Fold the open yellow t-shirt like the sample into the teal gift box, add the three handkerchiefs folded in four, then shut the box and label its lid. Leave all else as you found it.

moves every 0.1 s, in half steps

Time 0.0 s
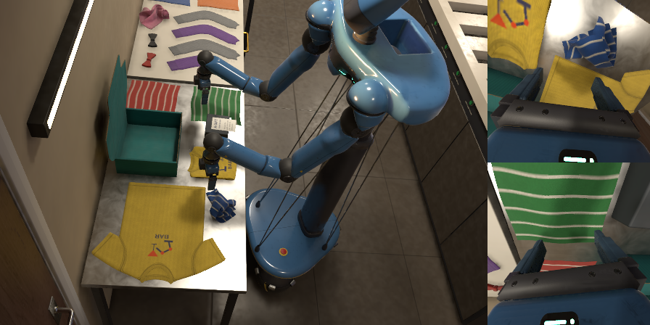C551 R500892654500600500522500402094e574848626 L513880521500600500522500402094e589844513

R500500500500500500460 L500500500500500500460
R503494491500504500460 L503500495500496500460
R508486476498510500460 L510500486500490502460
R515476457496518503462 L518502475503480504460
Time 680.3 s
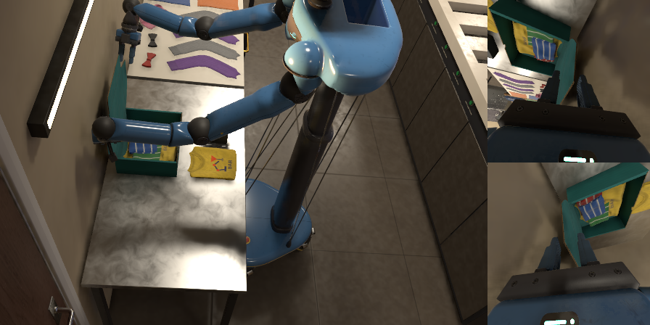C551 R415835635491587451598499480035e498788647 L416835524489586549402500479035e500793509

R509518489 L509518511
R511514491 L511514509
R511510493 L510508505
R508504497 L508504503
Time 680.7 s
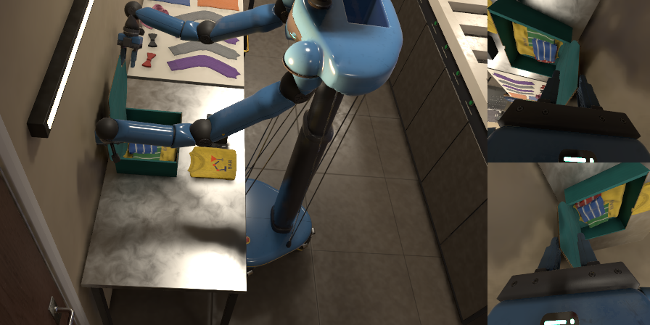C551 R417838633490587451598500480035e500792646 L418838526489586549402500479035e502797510

hold
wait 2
R500500500500500500494 L500498500500500500494
hold
hold
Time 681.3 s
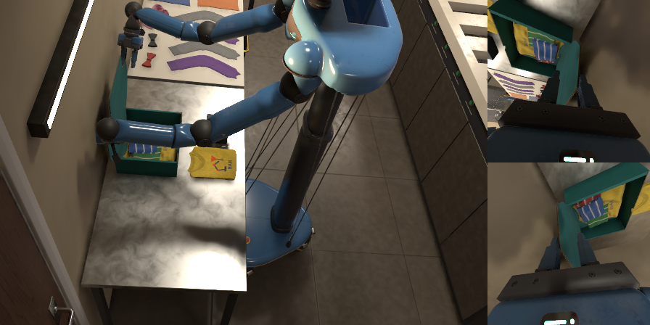C551 R417838633490587451598500480029e501793646 L418838526489586549402500479034e503797510

hold
R500498500500500500494 L500500500500500500494
hold
R500500500500500502494 L500500500500500500494
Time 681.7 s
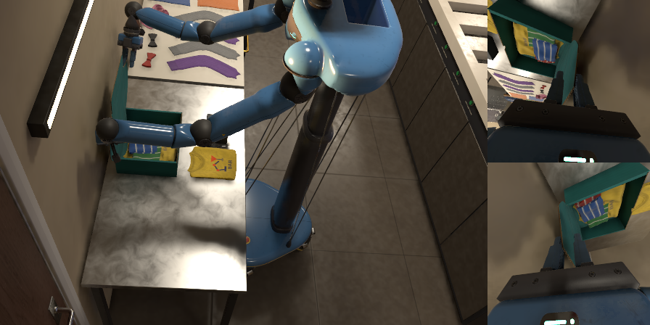C551 R417838633490587451598500480017e501793646 L418838526489586549402500479018e502797510

hold
R502498500500500500494 L502498500500500500494
hold
R500498500500500500497 L502500500500500500497
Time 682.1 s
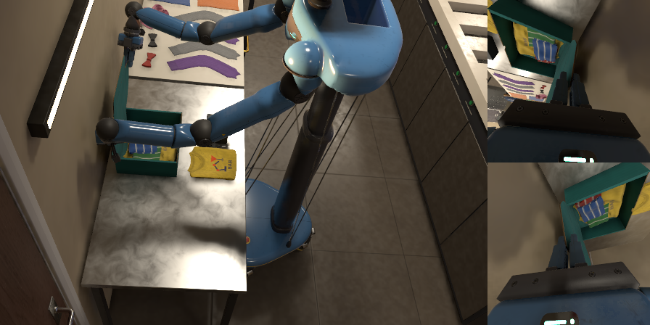C551 R417838633490587451598500480008e501793646 L418838526489586549402500479007e502797510

hold
R500500500500500500497 L502500500500500500497
hold
hold
hold
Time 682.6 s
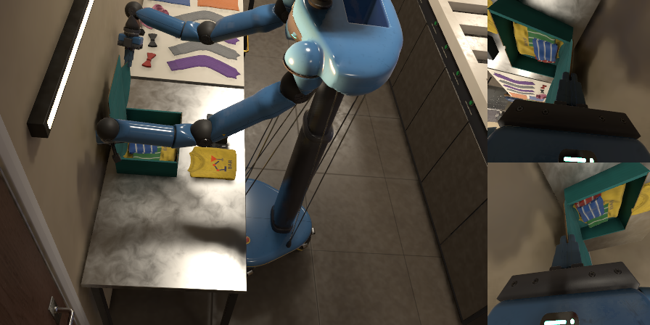C551 R417838633490587451598500481003e501793646 L418838526489586549402500479003e503797511

R500500502500502500497 L500500498498498500497
hold
hold
R500500502500502500504 L498500498500500500504
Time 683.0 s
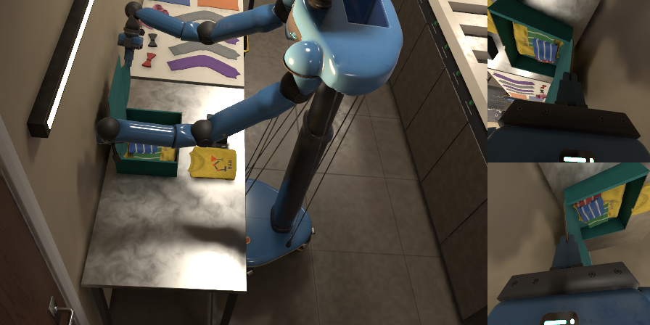C551 R417838633490587451598500481002e501793646 L418838526489586549402500479002e503798511

hold
hold
L500500498
hold
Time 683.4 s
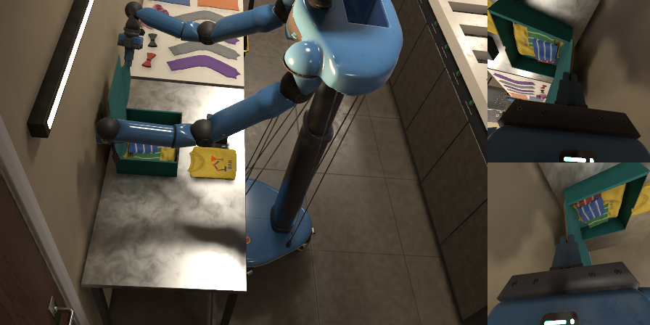C551 R417838633490587451598500481003e501793646 L418838526489586549402500479003e502797511

hold
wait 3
R504500500500506500500 L504500498500494498500
R508500501500512500500 L508500499500488498500
R512500499500516500500 L512500501500482500500
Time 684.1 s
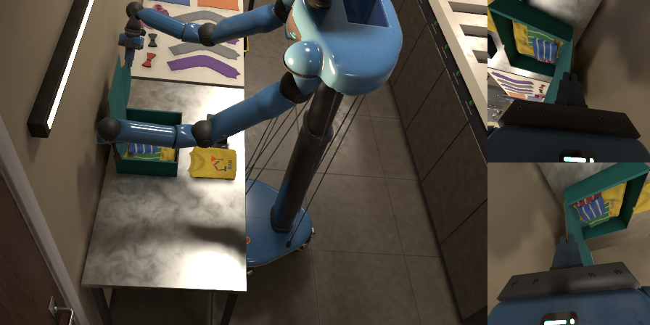C551 R418838633488587451597500477003e502795645 L419838527488586549403500476003e504799511

R514500497500520500500 L514500501500478500500
R516500495500524500500 L516500503500476500500
R516500495500524498500 L516500505498476498500
R514500495500522498500 L514500505500476498500
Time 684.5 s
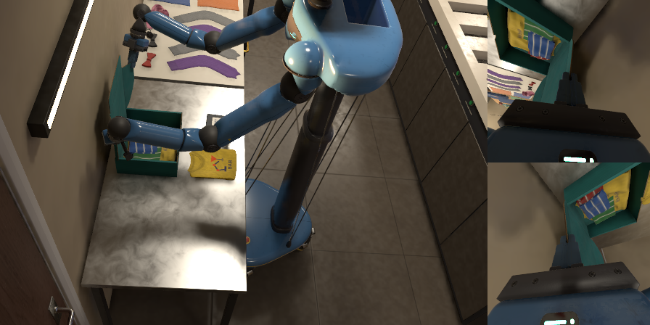C551 R421838632481587454593500462003e509804644 L422838528480586546408500461003e510807512

R513500493500522500500 L514500505500478500500
R513500493500524500500 L513500507500478500500
R515500493500522500500 L513500507500476498500
R513500491500522500500 L513500507500478500500
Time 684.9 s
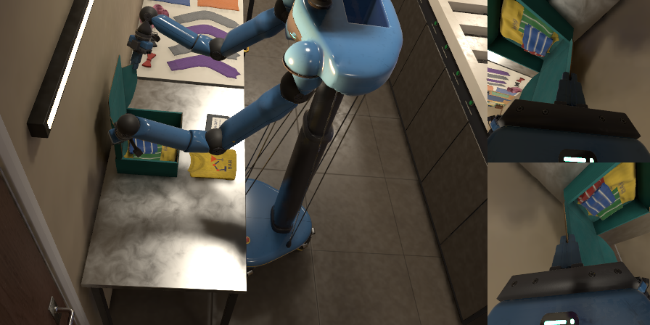C551 R424838631474587457585500448003e514810642 L425838529473586542416500446003e516812514

R513500491500522500500 L513500509500478500500
R513500491500522500500 L511500509500476500500
R511500489500522498500 L509500509500478500500
R511500489500522498500 L511500511500478498500
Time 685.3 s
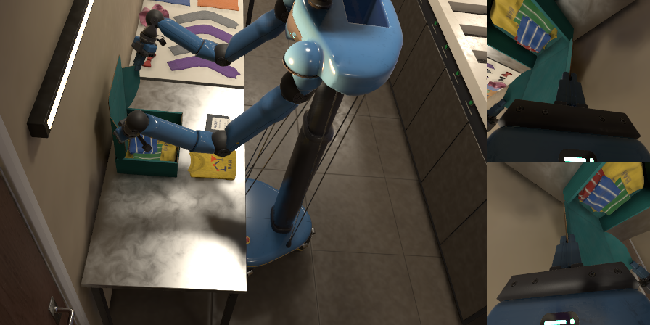C551 R426838629467587462575500434003e520815639 L427838531466586537426500433003e521817517

R511502489500522500500 L511500511500478500500
R511502489500522500500 L511500511500478500500
R511502487500522500500 L511500511500478500500
R511502487500522500500 L511502511500478500500
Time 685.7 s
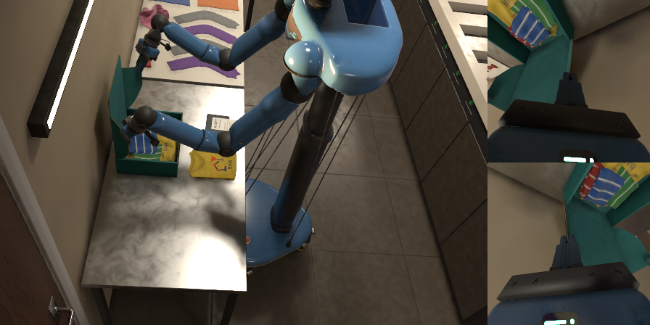C551 R429838626461586469563500422003e525819636 L430838533460586531438500421003e526820520

R511502487500520500500 L511502513500478500500
R509502487500520500500 L509502513500478500500
R509502487500520500500 L509502513500478500500
R509502487500520500500 L509502513500478500500
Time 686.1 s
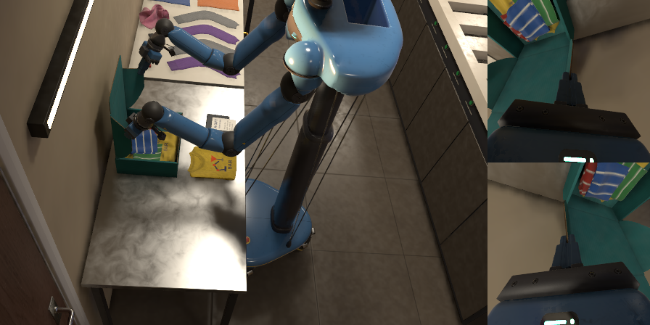C551 R431838624456586475550501413003e529822633 L432838536455586524452499412003e530823522

R509502485500522500500 L507502513500478500500
R507502485500522500500 L507502515502478500500
R507502485500520500500 L505502514502478500500
R507502485500520500500 L505502514500478502500
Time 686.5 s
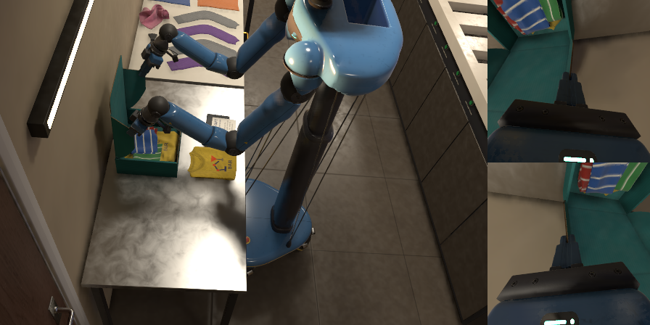C551 R433838621451586483534501406003e532824630 L433838539451586516467500405003e533824525

R505502484498520500500 L505502514500480502500
R503502484498520500500 L505502514502480500500
R503502484500520500500 L503502514502480500500
R503502484500520502500 L503502514500478502500
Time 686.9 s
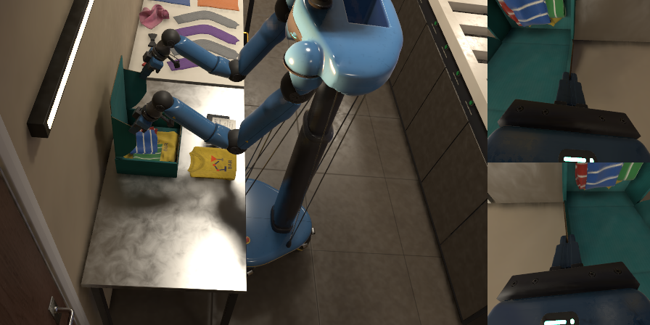C551 R434838618449585491518501402003e535825628 L435838542448585509483500401003e535825528

R503502484498520502500 L503502514502478502500
R503502484498520500500 L503500514502480500500
R501502484500520500500 L503500514502480500500
R504502482500520502500 L503502516502478502500
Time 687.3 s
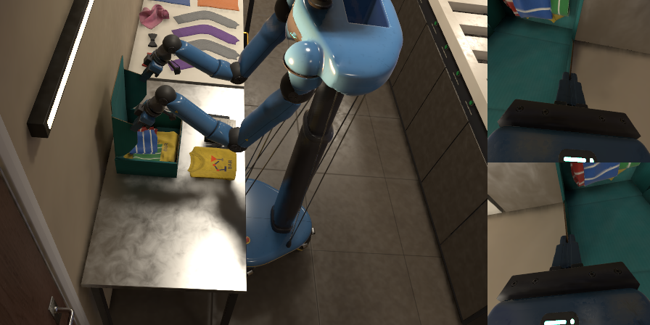C551 R435838615447585499502500400003e536825625 L435839545447585500499500400003e536826531

R503504484498520502500 L503502514502480502500
R503504486498516502500 L503502512500484502500
R503502490500510502500 L503500508500490502500
R501502494500504500500 L501500506500494500500
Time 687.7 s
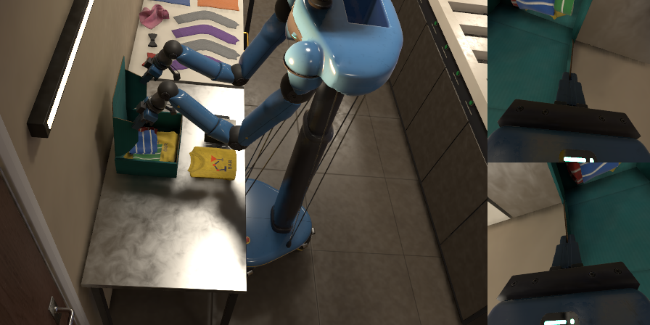C551 R435839612446584506489500401003e537826623 L436839548445584494512501401003e537826533

hold
hold
L500500500
hold
R506504499500498502500 L506502501502500502500
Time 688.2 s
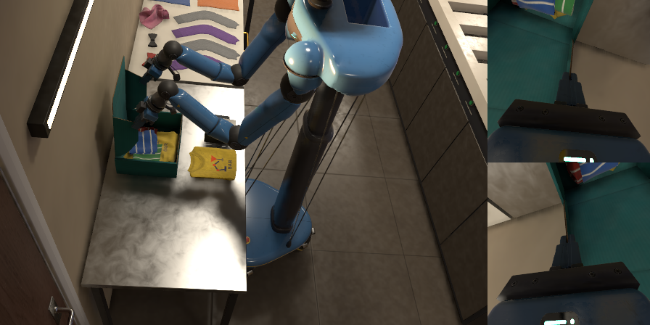C551 R435839612446584506488500401003e537826622 L436839548446584493513501401003e537826533

R510506499499498506500 L510504499501500506500
R516510499499500510500 L516508499501500510500
R520512500499500512500 L520510500501500512500
R522514498501500512500 L522512500499500512500
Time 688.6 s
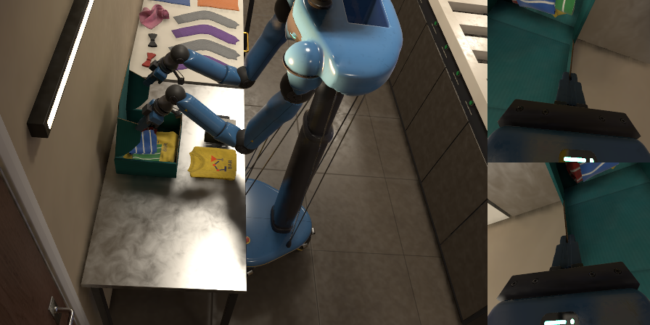C551 R439841612439579506489498401003e544829624 L440841548438579494513502401003e544829532

R522514498501500512500 L522512500499500512500
R522514500499498512500 L522512502501500512500
R522514500499498512500 L522512502501500512500
R520516500499500512500 L520514500501502512500
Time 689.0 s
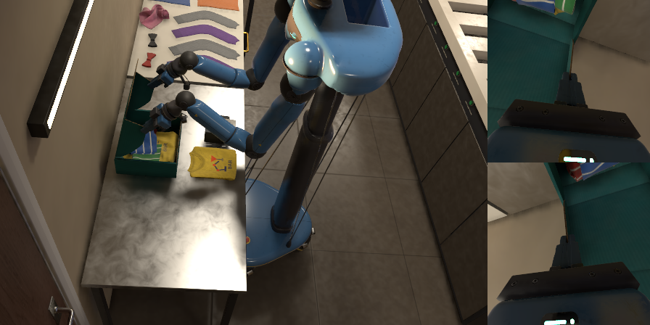C551 R444844612431572506489497401003e555832625 L444844548431572493513504401003e554832529

R520516500501500512500 L520514500501502512500
R520516500501500512500 L520516502501500512500
R520518500499500512500 L520516502501500512500
R520518500499500512500 L520516502499500512500
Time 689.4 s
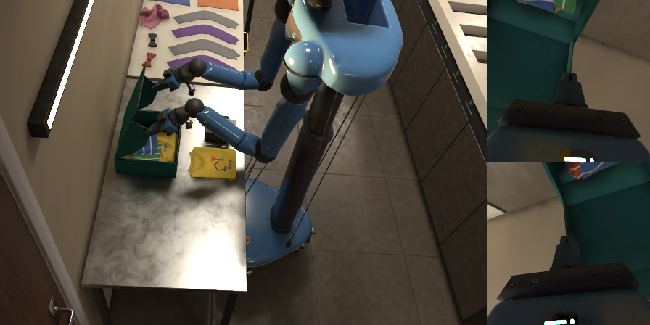C551 R448847612423564506490496401003e565834628 L449848548423564494512505401003e564834526

R520518500499500510500 L520516502499500510500
R518518500499500510500 L518518502501502510500
R518520500501500512500 L516518499501502510500
R514516499501500510500 L514516501501500508500
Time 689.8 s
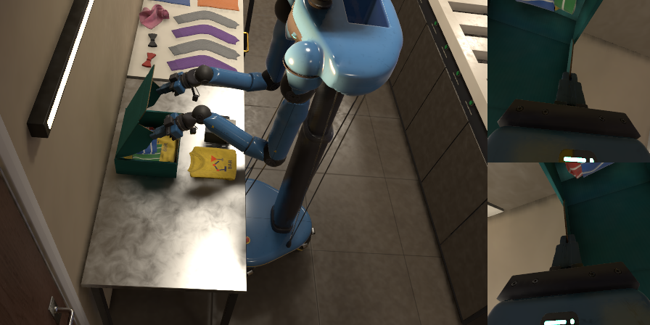C551 R452851612417556506490495401003e574835630 L452851548418556494512506401003e573835523

R510512499499500506500 L510510501499500506500
L506506501
R502504500
hold
hold
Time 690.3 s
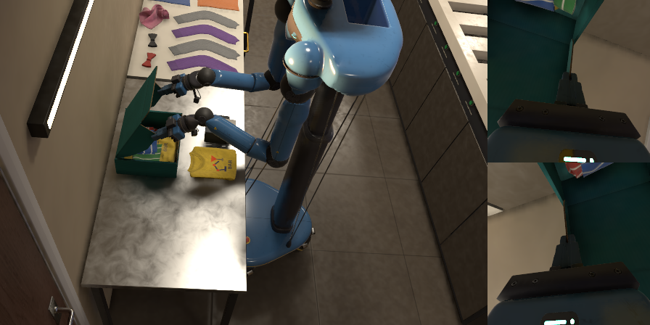C551 R453851612416554506490495401003e577835631 L453852548416554494512506401003e576835522

R504506498500500502500 L504506502502500502500
R508512499500500504500 L508510501501500506500
R512516499499498508500 L512516501499502510500
R516520499499500512500 L516520501501502512500
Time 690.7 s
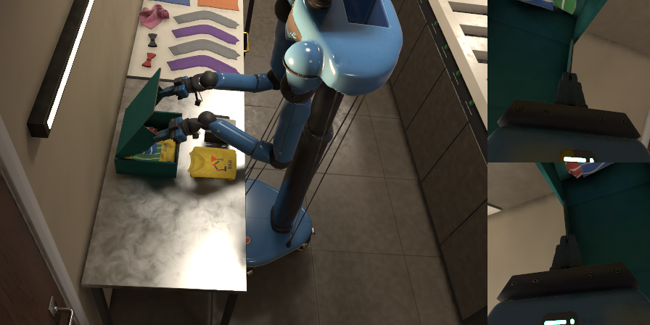C551 R455854612413549506490494401003e581834632 L455855548413548494511507401003e579835521

R516522499501500512500 L516522501501500512500
R516524499501500512500 L516522499501500512500
R516524499501500514500 L516524501501500512500
R516524499501500514500 L514524501501500512500
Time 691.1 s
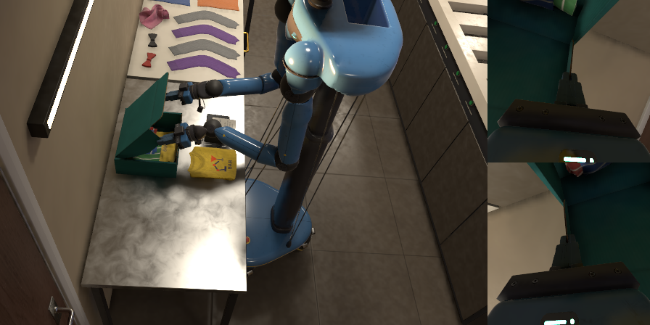C551 R458859612408538506491494401003e587834634 L459860548408538493511509401003e585834518

R514524499499500512500 L514524501501500512500
R514524501499500512500 L514524501501500512500
R512526501501500514500 L512526501499500514500
R512526499501500514500 L512526499499500514500
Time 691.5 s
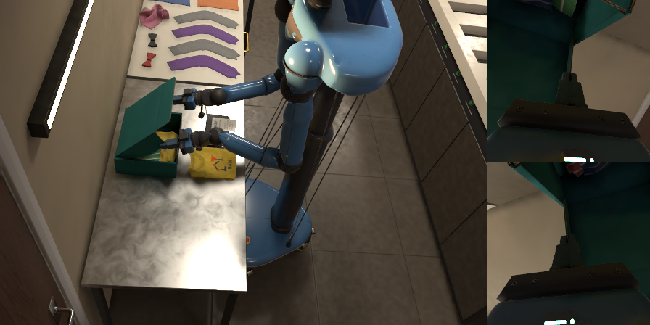C551 R461864612404527506492493401003e591833636 L461865548404527493510509401003e587834516

R512526499499500512500 L512526501501500512500
R510526499499500512500 L510526501501500512500
R508522499499500510500 L508522501501502510500
R506514499499500506500 L506514501501502506500
